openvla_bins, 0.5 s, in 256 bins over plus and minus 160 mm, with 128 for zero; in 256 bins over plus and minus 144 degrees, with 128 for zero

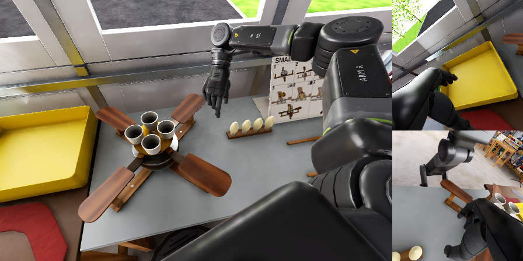R 92 -82 614, 18 66 73, -43 72 -55, 43, tips 15 7 124, 15 86 125, 6 44 74, -10 40 66, -22 39 59. L -523 65 347, 0 61 79, 47 70 -54, 96, tips 15 12 123, 21 -106 124, 4 -106 125, -13 -107 122, -28 -104 102. Base. Head -28 52. Camera 642, 0 -61 -79

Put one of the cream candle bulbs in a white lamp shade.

175 149 181 127 132 131 113 128 128 128 128 128 128 128 128 128 128 128 128 128 128 128 129 128 128 128 128 128 255 128 128 128 128 128 128 128 128 128 128 128 128 128 128 128 128 128 128 128 128
